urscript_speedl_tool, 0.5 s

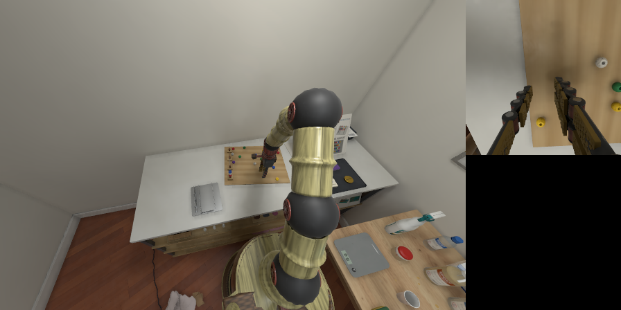R 196 839 540, -1 100 1, -3 -1 100, 36. Base. Head -11 51. Camera 1746, 0 77 63, 100 0 0

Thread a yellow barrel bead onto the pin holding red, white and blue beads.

speedl(in_tool([-0.186, -0.015, 0.048, 0.00, 0.00, 0.00]), a=5)
rq_move(185)
set_base([0.000, 0.000, 0.000])
set_head([0.00, 0.00])
